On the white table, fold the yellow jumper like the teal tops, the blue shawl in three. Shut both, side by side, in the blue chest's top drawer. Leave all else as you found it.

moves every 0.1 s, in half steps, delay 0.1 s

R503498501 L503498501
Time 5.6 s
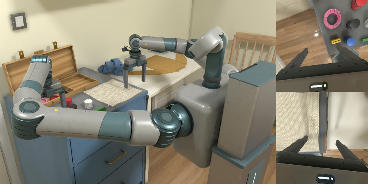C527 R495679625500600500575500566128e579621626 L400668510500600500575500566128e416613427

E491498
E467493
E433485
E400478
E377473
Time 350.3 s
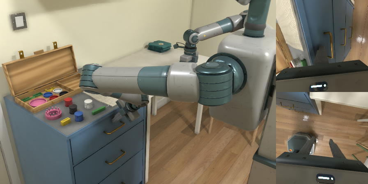C527 R569666606500600499562501578066e650579624 L467701559448575541559566453000e459601476

L499498498500500500500
L499498498501500502500
hold
hold
hold
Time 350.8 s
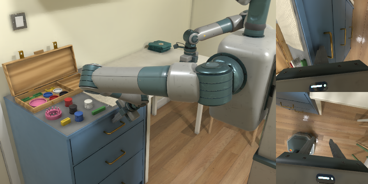C527 R569666606500600499562501578066e650579624 L467701559448575541558566453000e459601476

hold
L510492490501498502510
L521486478501498502512
L535476464
L549474449503500500506
L550472445500498497500e492494486
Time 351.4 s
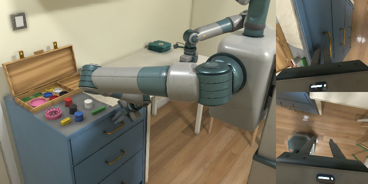C527 R569666606500600499562501578066e650579624 L471699555447574541558567454018e458601474

L545470444498496494506e491484489
L538468444497492490500e489478486
L534470443496490485506
L528468439495490484500
L526468436495490484507
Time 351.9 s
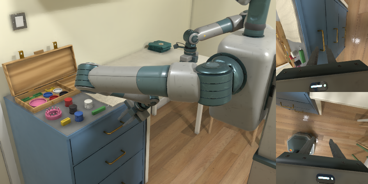C527 R569666606500600499562501578066e650579624 L480692543451578538565562456030e455597469

L520468433495488484500
L516468431493488482506
L512466429493488482500e479468451
L509466424492490483506e478468443
L505466422493490485500e476468435
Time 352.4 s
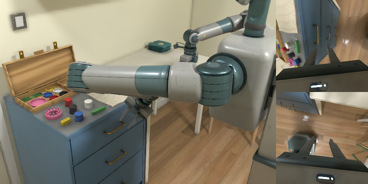C527 R569666606500600499562501578066e650579624 L484685527459586531576551460049e450592458

L499466419495488484506e477464426
L494466418495488484500
L490466416493488482506
L486466414493490482500
L481464412493490482506
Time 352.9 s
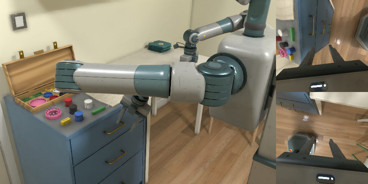C527 R569666606500600499562501578066e650579624 L483678510468592524585539464061e446584439

L476464412495490484500
L471464413495488484503
L473470424494490487500e505464394
L477476442496492488500e509470419
L487486467
